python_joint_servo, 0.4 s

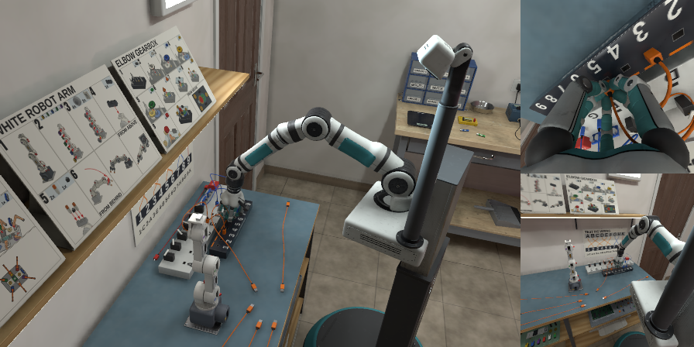R joints -15 58 78 0 39 -2, 687 173 70, 8 2 -100, 95 29 8, 11, tips 0 -8 144, 13 -1 146, 9 15 141, -10 12 140, -11 0 146. Torso joints 727. Base. Camera -232 1455 1289, 44 -72 -53, -84 -54 5
arm.servo_j([-0.266, 1.014, 1.367, 0.005, 0.675, -0.032])
arm.gripper.move(0.011)
arm.move_thumb(0.000, -0.008, 0.144)
arm.move_index(0.013, -0.001, 0.146)
arm.move_middle(0.009, 0.015, 0.141)
arm.move_ring(-0.010, 0.012, 0.140)
arm.move_little(-0.011, 0.000, 0.146)
torso.move(0.727)
base.move(0.000, 0.000, 0.000)

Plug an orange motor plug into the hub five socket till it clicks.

arm.servo_j([-0.267, 1.027, 1.366, 0.004, 0.660, -0.032])
arm.gripper.move(0.000)
arm.move_thumb(0.000, 0.015, 0.127)
arm.move_index(-0.024, 0.007, 0.114)
arm.move_middle(-0.004, -0.006, 0.125)
arm.move_ring(0.004, -0.005, 0.125)
arm.move_little(0.025, 0.007, 0.113)
